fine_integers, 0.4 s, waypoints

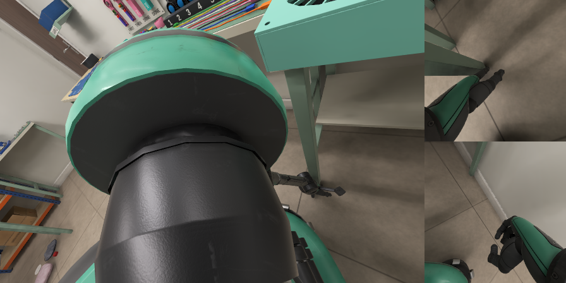R 348 -201 451, -33 1 -94, 88 -35 -31, 5, tips 18 32 106, 18 61 108, 7 44 74, -10 40 66, -21 39 60. L 280 276 59, -33 -45 -83, -49 -67 56, 20, tips 69 -88 86, 34 -145 95, 3 -101 135, -23 -148 94, -49 -123 83. Base. Head 80 49. Camera 224 77 980, -28 65 -71, 84 -18 -50
34813,-20104,45143,-24013,-16598,4025,515,1760,3243,10611,1794,6148,10751,654,4370,7387,-1009,4022,6606,-2133,3876,5961,28042,27584,5873,24406,-8038,-2489,2028,6890,-8795,8637,3413,-14505,9464,285,-10142,13505,-2332,-14789,9353,-4877,-12300,8326,0,0,0,13895,8504

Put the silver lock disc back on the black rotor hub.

34831,-20127,45237,-24013,-16598,4025,539,1760,3250,10611,1772,6120,10736,651,4373,7399,-1013,4019,6537,-2111,3949,5889,28108,27547,5596,24403,-8055,-2497,2000,6917,-8792,8614,3463,-14593,9258,284,-10361,13500,-2332,-14809,9355,-4902,-12416,8222,-31,42,0,13873,8501
